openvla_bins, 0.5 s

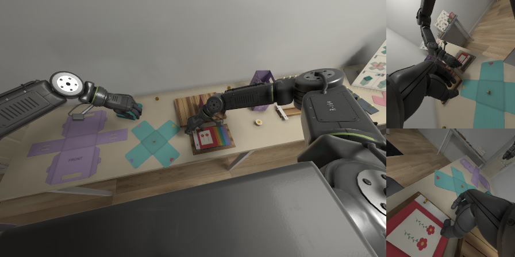R 8 23 648, 2 54 84, -97 22 -12, 17, tips 14 19 91, 14 60 91, 5 37 62, -8 34 55, -18 32 50. L -232 -49 508, 12 38 92, -99 9 9, 12, tips 13 -27 105, 19 -52 106, 5 -52 105, -9 -34 56, -18 -33 50. Base. Head -12 60. Camera 1421, 0 -50 -87

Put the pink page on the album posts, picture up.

116 113 128 129 130 133 54 128 128 128 128 128 128 128 128 128 128 128 128 128 128 128 128 128 128 128 128 128 38 128 128 128 128 128 128 128 128 128 128 128 128 128 128 128 128 128 128 128 128
